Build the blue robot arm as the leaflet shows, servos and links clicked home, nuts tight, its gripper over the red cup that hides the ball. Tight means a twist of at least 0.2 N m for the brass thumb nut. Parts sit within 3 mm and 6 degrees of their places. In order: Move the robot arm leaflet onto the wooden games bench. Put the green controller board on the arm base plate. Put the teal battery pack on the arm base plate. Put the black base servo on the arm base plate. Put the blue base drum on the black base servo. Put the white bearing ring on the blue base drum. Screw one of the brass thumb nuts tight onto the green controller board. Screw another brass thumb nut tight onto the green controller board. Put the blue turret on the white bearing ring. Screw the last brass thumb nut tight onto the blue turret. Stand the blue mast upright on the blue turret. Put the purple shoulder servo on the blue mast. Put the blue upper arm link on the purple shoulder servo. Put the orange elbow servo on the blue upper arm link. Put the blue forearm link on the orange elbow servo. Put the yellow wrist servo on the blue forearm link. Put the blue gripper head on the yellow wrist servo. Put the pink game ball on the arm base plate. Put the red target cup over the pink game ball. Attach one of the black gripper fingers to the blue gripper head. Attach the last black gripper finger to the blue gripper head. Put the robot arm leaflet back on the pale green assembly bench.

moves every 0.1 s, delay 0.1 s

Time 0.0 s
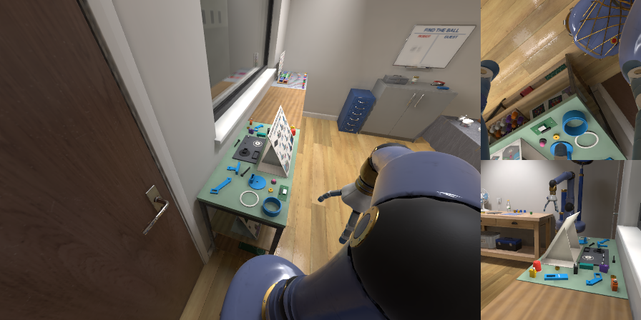C541 R585623319500600500400500492142t500418647i571541647m429541647e535534260

hold
R500498500
R500492500e500492500
R500484500e500483500
R500478500e500479500
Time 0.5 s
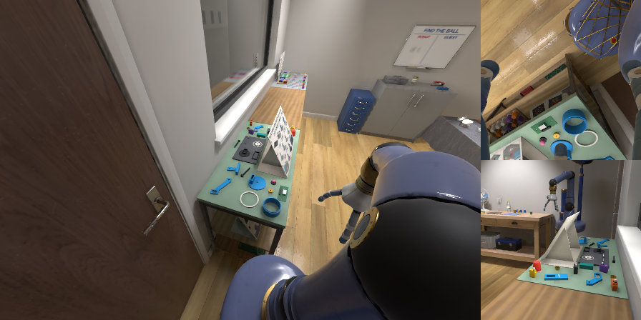C541 R585622319500600500400501492142t500418647i571541647m429541647e535535260

R500475500e499479499
R500475500e499479499
R500478500e500479500
R500479500e500479500
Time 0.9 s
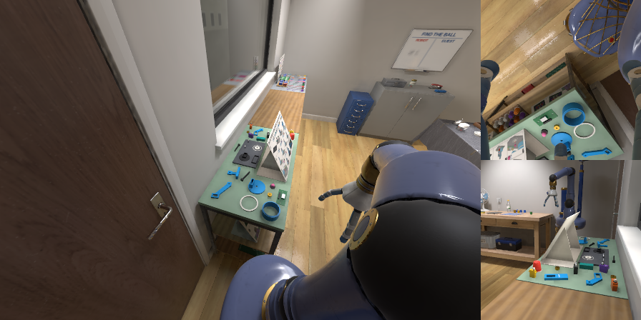C541 R585621319501600500400501492142t500418647i571541647m429541647e534536260

R500479500e500479500
R500479500e500479500
R500482500e501479501
R500487500e502480502
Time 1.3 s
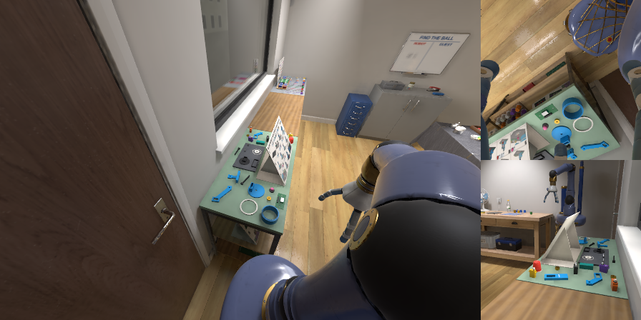C541 R585621319500600500400501492142t500418647i571541647m429541647e534535260

R500494500e501488502
hold
hold
hold
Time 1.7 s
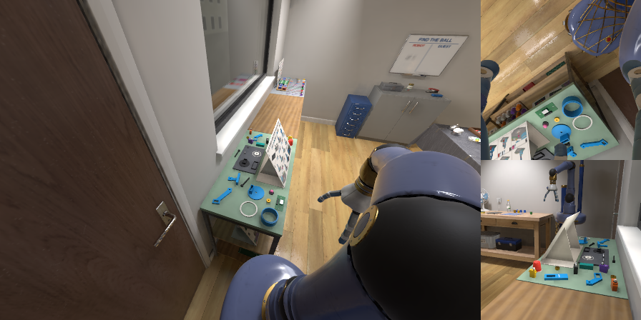C541 R585623319500600500400500492142t500418647i571541647m429541647e535534260

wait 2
B500498503
B500494507
B500489512
B500484517
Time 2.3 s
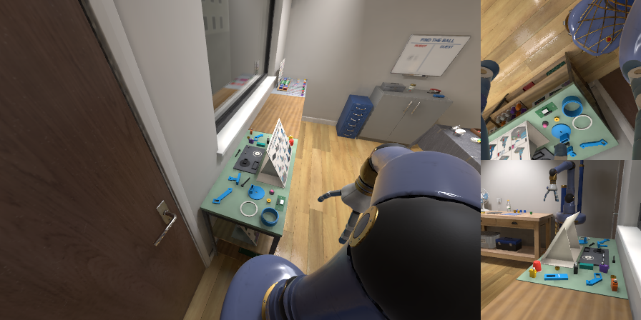C541 R585623319501600500400501492142t500418647i571541647m429541647e535534260

B500479522
B501475527
B501472531
B501468535
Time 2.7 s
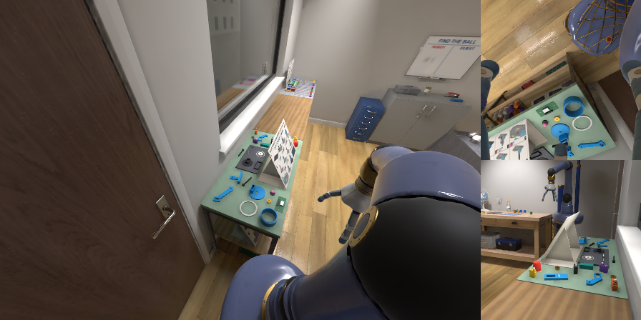C541 R585623319500600500400501492142t500418647i571541647m429541647e535534261

B501463540
B501460544
B502456548
B502453550
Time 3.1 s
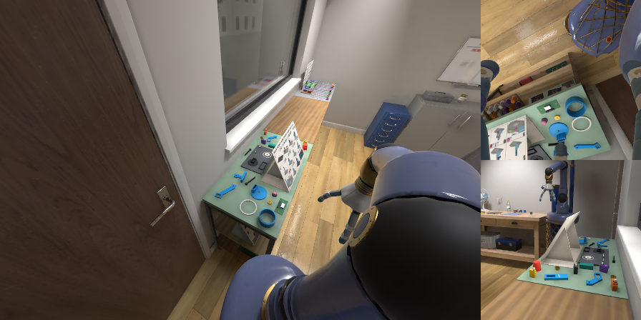C541 R585623319500600500400501492142t500418647i571541647m429541647e535534260

B502452552
B502449557
B502447559
B503445559
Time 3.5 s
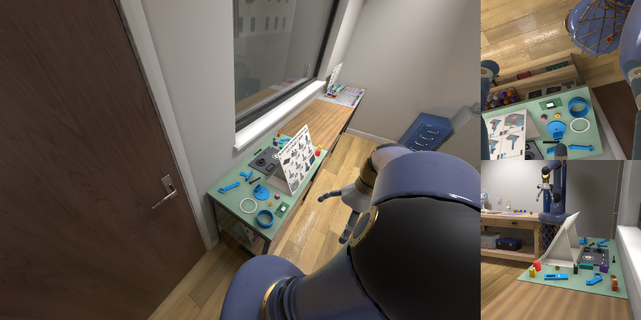C541 R585623319501600500400501492142t500418647i571541647m429541647e535534261

B503443561
B503444561
B503443562
B503443562
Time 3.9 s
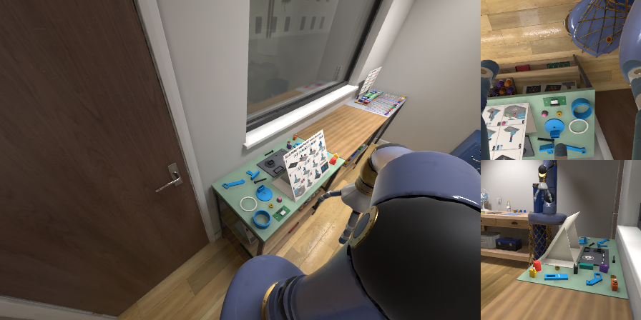C541 R585623319500600500400500492142t500418647i571541647m429541647e535534261

B503444561
B503444561
B502445560
B502447558
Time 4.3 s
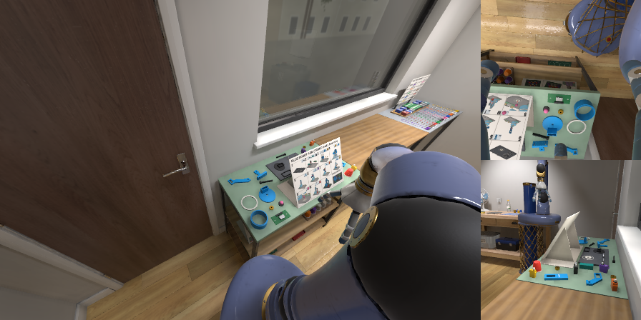C541 R585623319500600500400501492142t500418647i571541647m429541647e535534260

B503448557
B503450555
B502454550
B501456548
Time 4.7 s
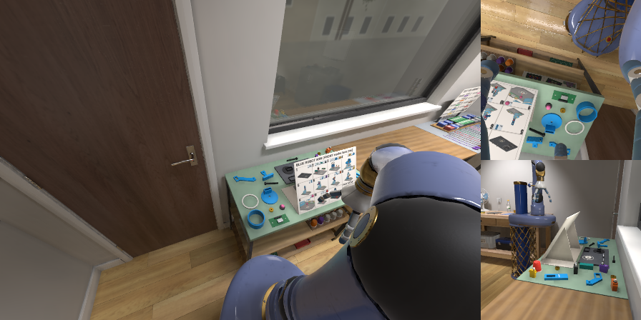C541 R585623319500600500400500492142t500418647i571541647m429541647e534534260

B501459545
B501462541
B501466536
B501471532
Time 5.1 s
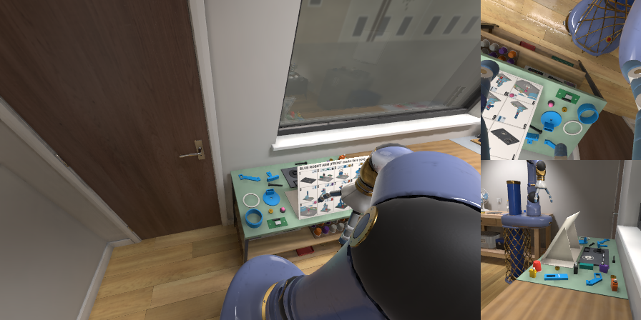C541 R585623319500600500400500492142t500418647i571541647m429541647e534534260

B501475528
B500479523
B500483518
B500488513
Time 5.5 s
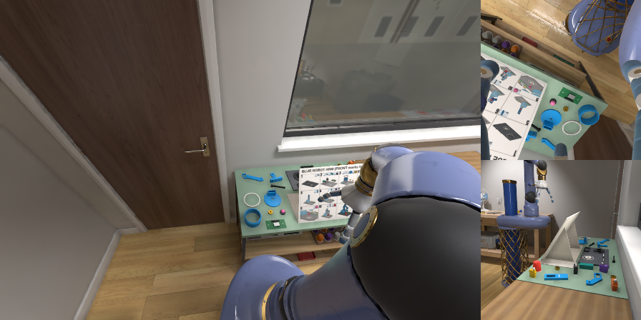C541 R585623319500600500400500492142t500418647i571541647m429541647e535534260

B500492508
B500496504
B501497501
B501494500
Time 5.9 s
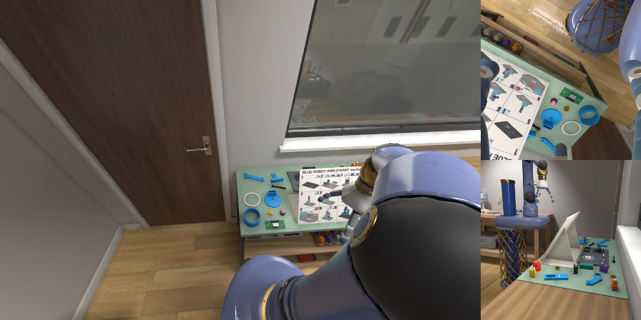C541 R585623319500600500400500492142t500418647i571541647m429541647e535534260

B501489500
B502485499
B503480499
B503476500
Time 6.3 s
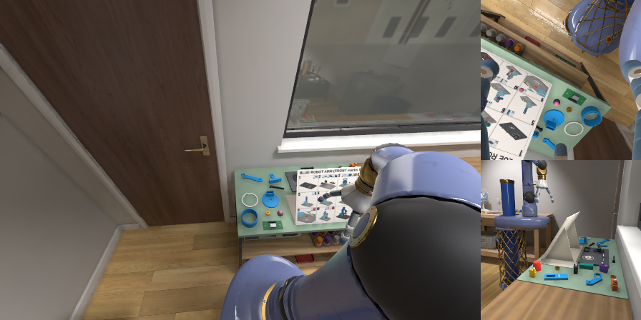C541 R585623319500600500400501492142t500418647i571541647m429541647e535534261

B503471500
B504467500
B505463500
B506460500
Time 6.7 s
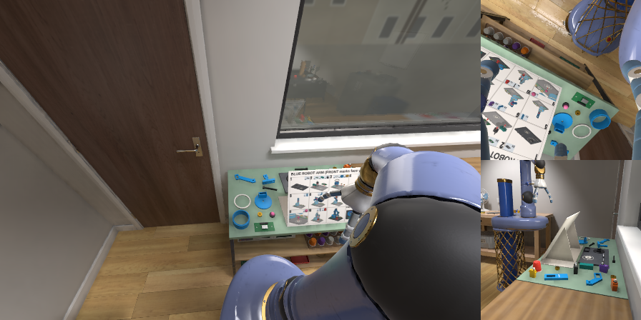C541 R585623319501600500400501492142t500418647i571541647m429541647e535534261

B506456500
B506453500
B506450500
B507447500
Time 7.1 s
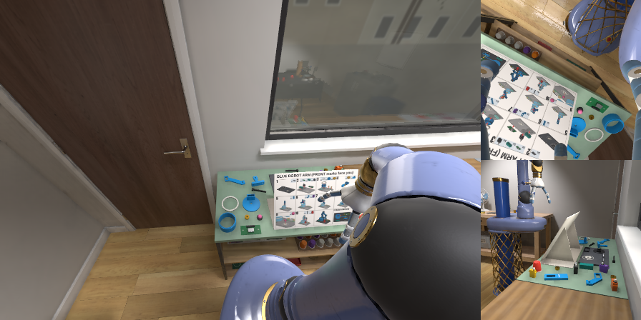C541 R585623319501600500400501492142t500418647i571541647m429541647e535534260

B507444500
B507442500
B507440500
B508440500
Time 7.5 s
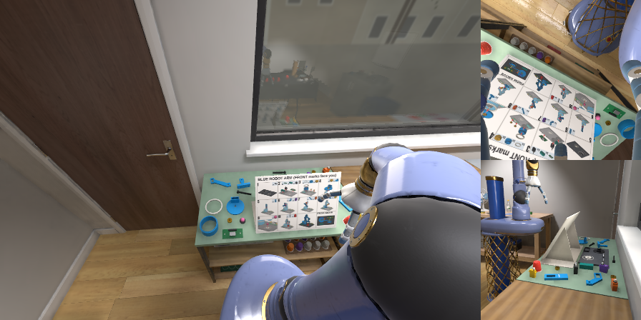C541 R585623319500600500400501492142t500418647i571541647m429541647e535534260

B508438500
B508437500
B508437500
B508437500
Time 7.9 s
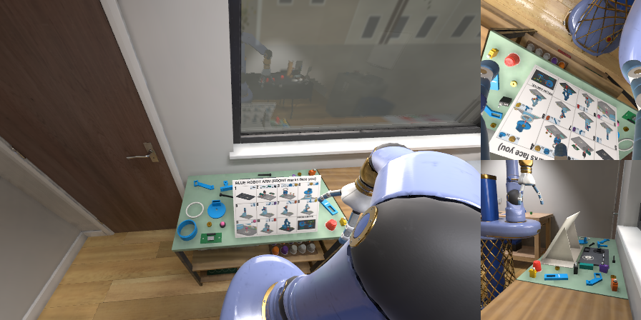C541 R585623319500600500400500492142t500418647i571541647m429541647e535534260

B508437500
B508438499
B508439499
B508441500
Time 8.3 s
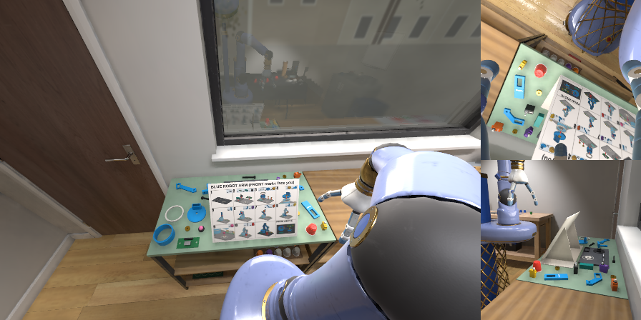C541 R585623319500600500400500492142t500418647i571541647m429541647e535534260

B508441500
B507443500
B506446500
B506450500
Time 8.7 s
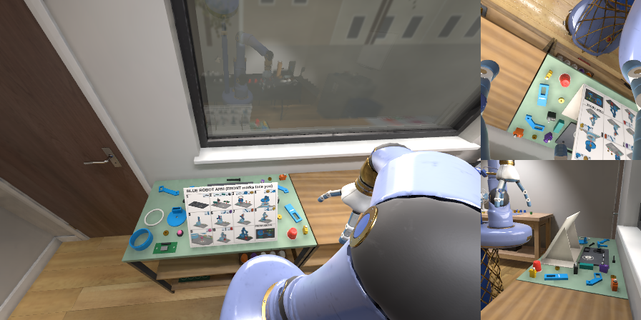C541 R585623319500600500400500492142t500418647i571541647m429541647e537534261

B507452500
B506455500
B505458500
B505462500
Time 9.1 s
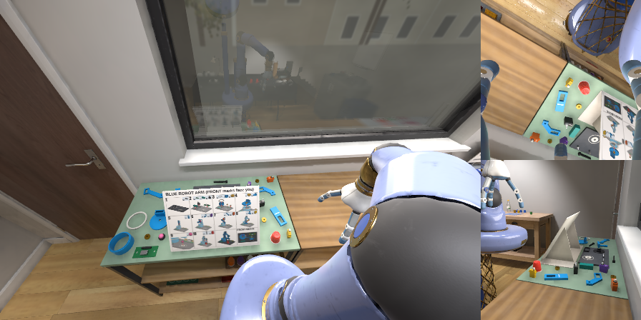C541 R585623319500600500400500492142t500418647i571541647m429541647e535534260

B505466500
B504470500
B503474500
B502478500
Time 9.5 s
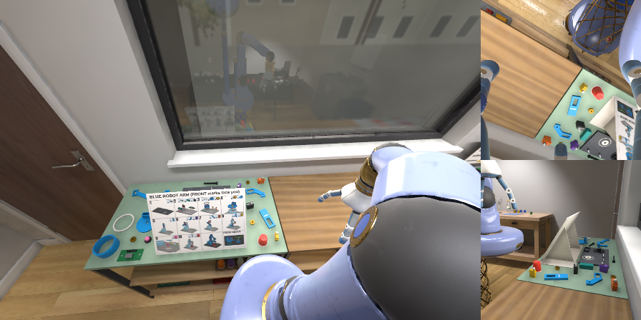C541 R585623319500600500400500492142t500418647i571541647m429541647e535534260

B502482500
B502488500
B501492500
hold
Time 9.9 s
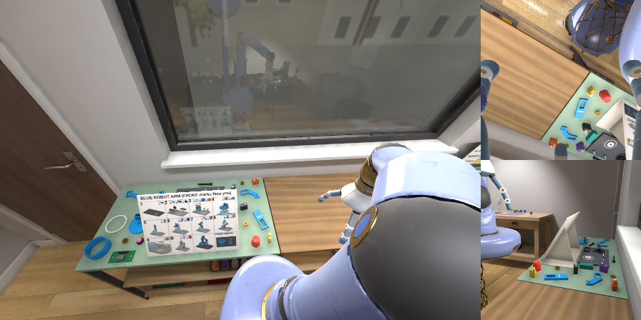C541 R585623319500600500400500492142t500418647i571541647m429541647e534534260

hold
hold
hold
hold
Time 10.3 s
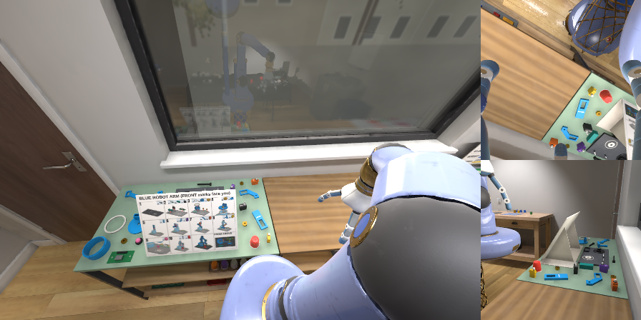C541 R585623319500600500400500492142t500418647i571541647m429541647e535534260

hold
R487500504499503500500t500502500i498499500m502499500
R473501508499507500500t500508500i493496500m507496500
R460502512499511500500t500512500i490494500m510494500
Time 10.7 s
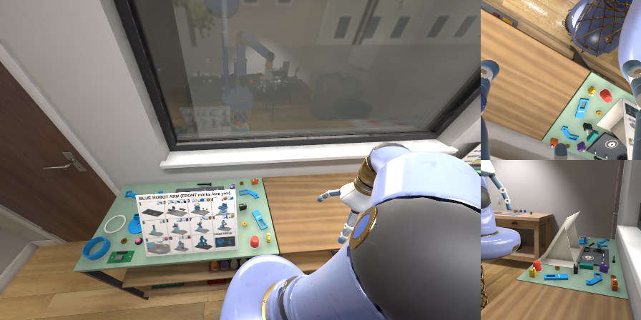C541 R582623320500600500400500494142t500419647i570540647m430540647e534534260

R451503514498514500500t500511500i491495500m509495500
R446503516497517500500t500508500i491495500m509495500
R441503517497520499500t500506500i491495500m509495500
R439503518497522499500t500505500i491495500m509495500
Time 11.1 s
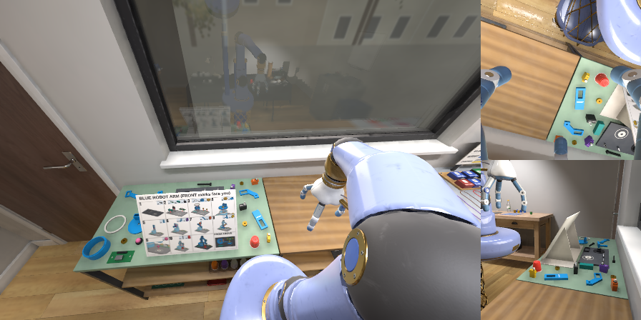C541 R563624326501600497401502514119t500432647i558534647m442534647e531535258

R440503518497523500500t500506500i491495500m509495500
R441503518496525500500t500507500i492496500m508496500
R441503518496525499500t500507500i497498500m503498500
R440503518497525498500t500508500i498498500m502498500
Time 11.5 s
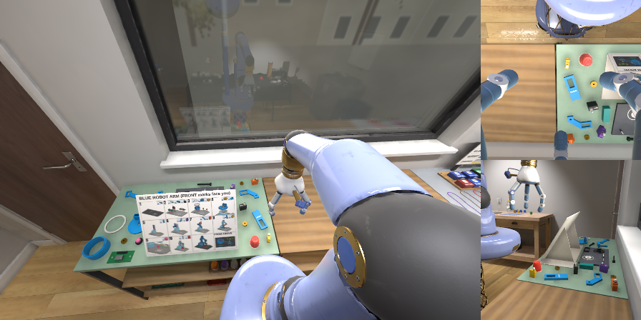C541 R536626333502600491412506547097t500440647i547528647m452528647e532534263

R440503518497526498500t500502500i492495499m508495499
R440503518497526498500t500498500i499499500m501499500
R440503519497525497500t500502500
R440503519497524497500i503502500m497502500
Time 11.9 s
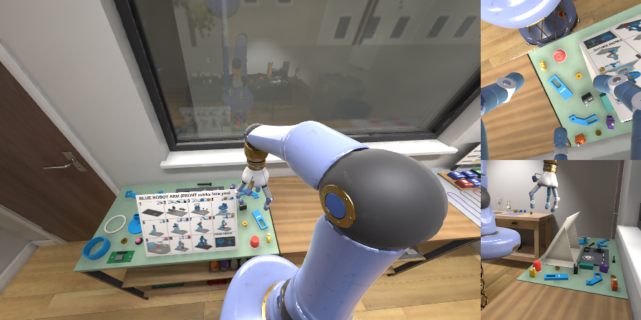C541 R510627341502599485437513576086t500445647i542524647m458524647e534536279

R439503518497523497500
R440503518497522497500
R440504518498521497500e479523544
R441504518498518497500
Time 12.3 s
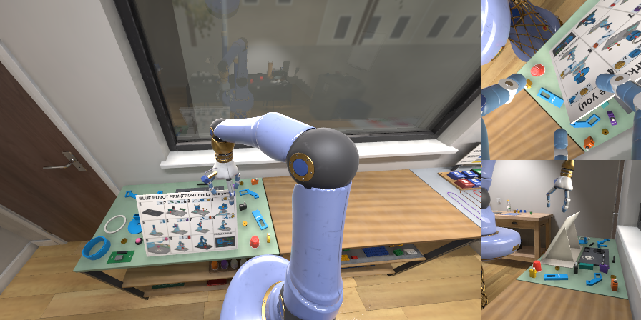C541 R484628348503598479468521592088t500448647i545526647m455526647e529543299

R444503517498515498500
R449504515499511499500
R455504514500506499500
R462503512500503500500
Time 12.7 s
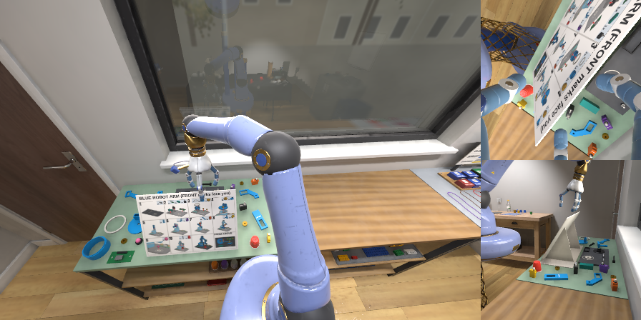C541 R460629355502597475490525596088t500448647i545526647m455526647e516554315

R469504510
R478506507501500501500
R486507505
R493504503
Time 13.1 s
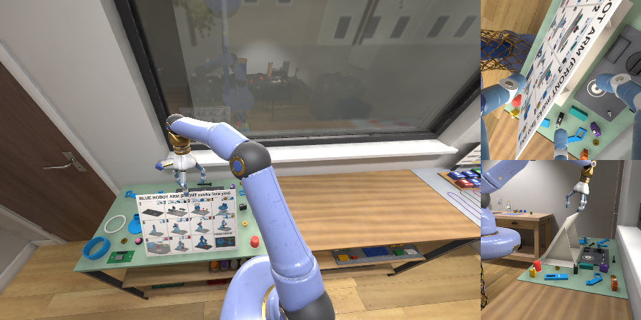C541 R446631359502597475493525597088t500448647i545526647m455526647e505564320

R498501501
R500500500
hold
R500502499
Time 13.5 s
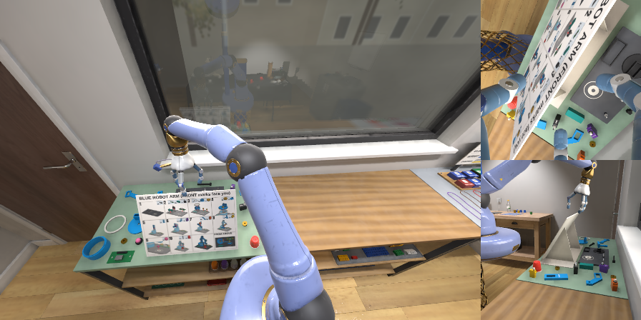C541 R444632360502597476493524597088t500448647i545526647m455526647e503566321

R501511496
R502521494
R502524492
R502523492
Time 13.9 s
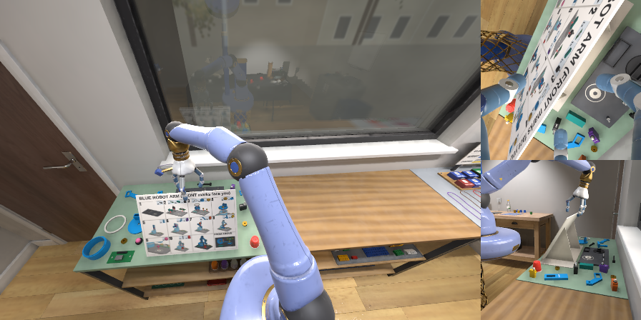C541 R445639358502597476493524597088t500448647i545526647m455526647e504566321

R501518493
R501512494
R501506496
hold
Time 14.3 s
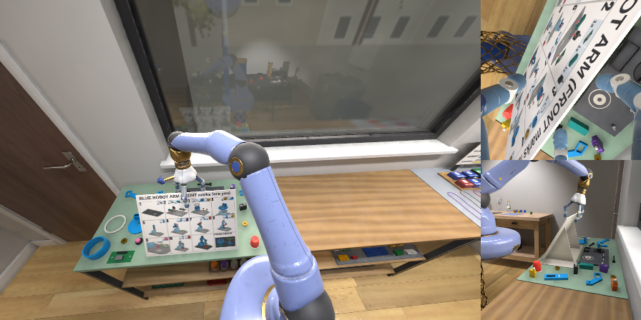C541 R445646355502597476493524597088t500448647i545526647m455526647e505565321

hold
Rt500502500i498499500m502499500
Rt500504500i496498500m504498500
R500500500500499500500t500504500m504498500
Rt500505500i496498500m504498500
Rt500505500i496497500m504497500
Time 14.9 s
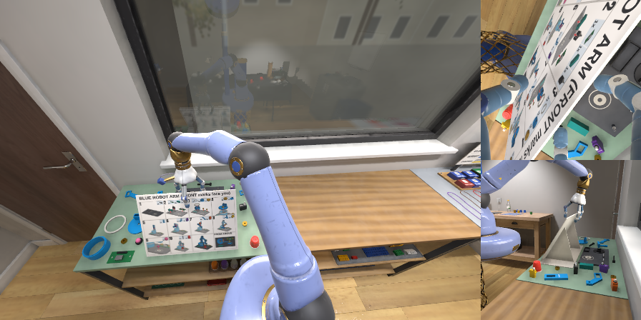C541 R445646355502597476492524597082t500451647i542525647m458524647e505565321

Rt500505500i496497500m504497500
Rt500505500i496497500m504498500
Rt500506500i495498500m505498500
Rt500506500i495498500m505498500
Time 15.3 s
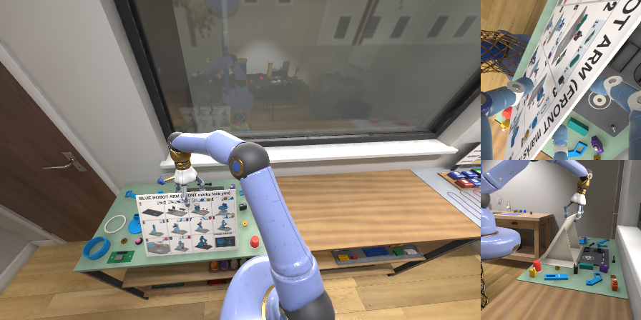C541 R445646355502597476492524597071t500457647i538522647m462522647e505565321

Rt500506500i495498500m504497500
Rt500506500i496497500m504497500
Rt500506500i496497500m505497500
Rt500506500i495497500m505497500
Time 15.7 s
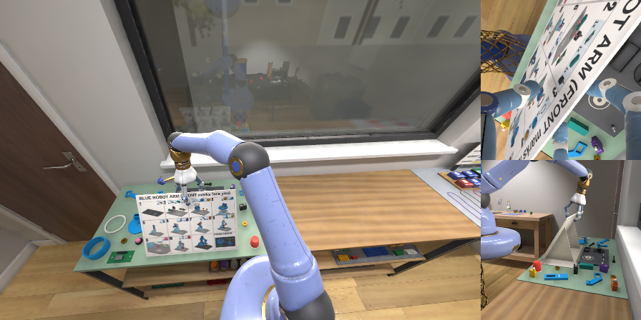C541 R445646355502597476492524597058t500465647i533519647m467519647e505565321

Rt500506500i495497500m505497500
Rt500506500i495497500m505497500
Rt500506500i495497500m505497500
Rt500506500i495497500m505497500
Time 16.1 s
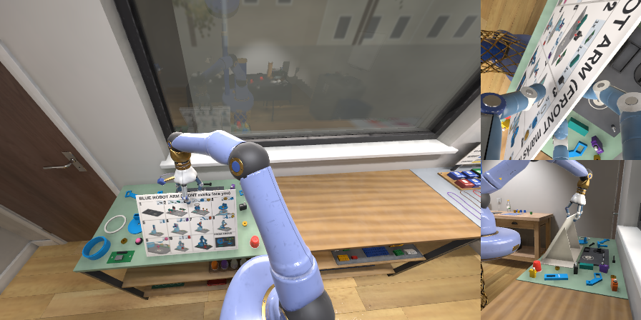C541 R445646355502597476492524597044t500473647i527515647m473515647e505565321

Rt500506500i495497500m505497500
Rt500506500i495497500m505497500
Rt500506500i495497500m505497500
Rt500506500i495497500m505497500
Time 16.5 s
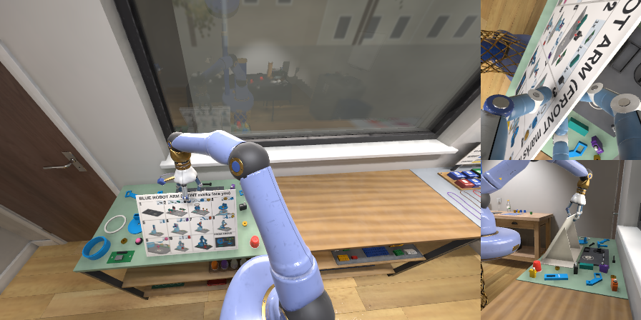C541 R445646355502597476492524597030t500480647i521512647m479512647e505565321

Rt500506500i495497500m505497500
Rt500501500i495497500m505497500
Rt500500499i495497500m505497500
Ri495497500m505497500
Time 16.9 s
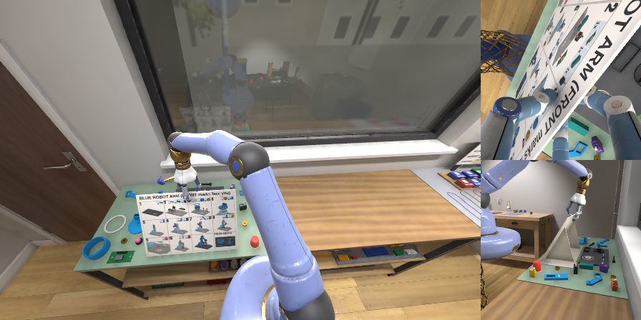C541 R445646355502597476492524597017t500486648i515509647m485509647e505565321

Ri495497499m505497499
Ri495497500m505497500
Ri495497500m505497500
Ri495498500m505498500
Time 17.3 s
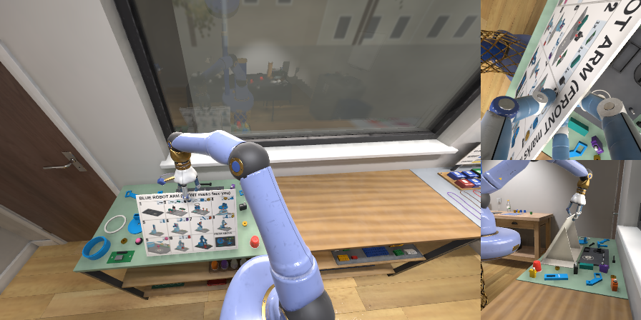C541 R445646355502597476492524597009t500485647i510505647m490505647e505565321

Rt500501499i498499499m502499499
Rt500508497i491495495m509495495
Rt500516492i481490486m519490486
Rt500523487i473485477m527485477
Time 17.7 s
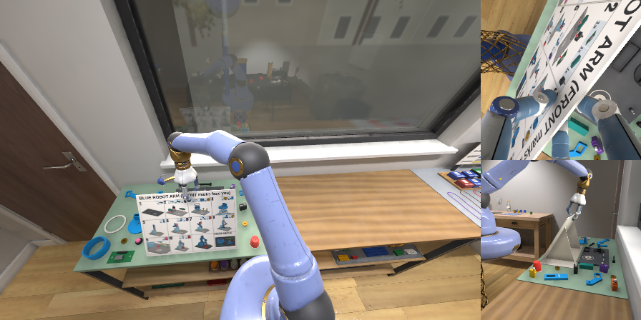C541 R445646355502597476492524597002t500487646i506503646m494503646e505565321

Rt500522486i472484475m528484475
hold
Rt500521487i473485476
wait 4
R500498500
hold
hold
